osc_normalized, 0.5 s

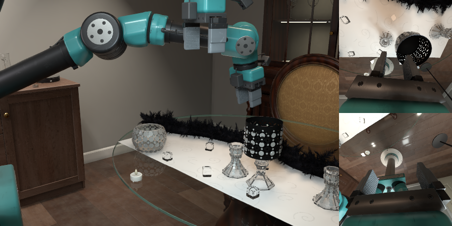R 567 -202 436, 0 0 -100, 0 -100 0, 94. L 812 -71 257, 20 2 -98, 8 -100 0, 42. Camera 145 -883 495, 43 87 -26, 90 -44 -1

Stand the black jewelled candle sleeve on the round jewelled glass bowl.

[0.000, 0.000, 0.000, 0.000, 0.000, 0.000, -1.00, 0.056, -0.023, -0.317, 0.000, 0.000, 0.000, 0.30]
